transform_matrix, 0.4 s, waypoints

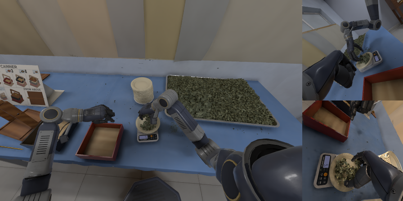R 456 -75 839, 0 -12 -99, 58 81 -10, 69, tips 15 5 125, 21 89 126, 4 89 125, -13 90 122, -28 89 109. L 452 119 899, 15 -49 -86, 1 87 -50, 0, tips 21 -44 80, 17 -47 124, 6 -43 75, -10 -40 66, -22 -38 60. Base. Head -12 47. Camera 111 -16 1382, 67 -14 -73, -21 -98 0
right matrix: -0.812 0.584 -0.003 0.456 0.580 0.806 -0.118 -0.075 -0.067 -0.098 -0.993 0.839; gripper: 0.069; thumb: 0.015 0.005 0.125; index: 0.021 0.089 0.126; middle: 0.004 0.089 0.125; ring: -0.013 0.090 0.122; little: -0.028 0.089 0.109
left matrix: -0.988 0.007 0.153 0.452 -0.070 0.869 -0.491 0.119 -0.136 -0.495 -0.858 0.899; gripper: 0.000; thumb: 0.021 -0.044 0.080; index: 0.017 -0.047 0.124; middle: 0.006 -0.043 0.075; ring: -0.010 -0.040 0.066; little: -0.022 -0.038 0.060
base: 0.000 0.000 0.000
head: -0.209 0.819

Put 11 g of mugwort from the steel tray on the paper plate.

right matrix: -0.809 0.576 0.114 0.455 0.583 0.811 0.042 -0.075 -0.068 0.101 -0.993 0.837; gripper: 0.072; thumb: 0.015 0.004 0.124; index: 0.021 0.090 0.126; middle: 0.004 0.090 0.125; little: -0.027 0.090 0.108
left matrix: -0.988 0.007 0.153 0.452 -0.070 0.869 -0.490 0.118 -0.136 -0.495 -0.858 0.900; thumb: 0.022 -0.044 0.080; index: 0.017 -0.047 0.125; middle: 0.006 -0.043 0.074
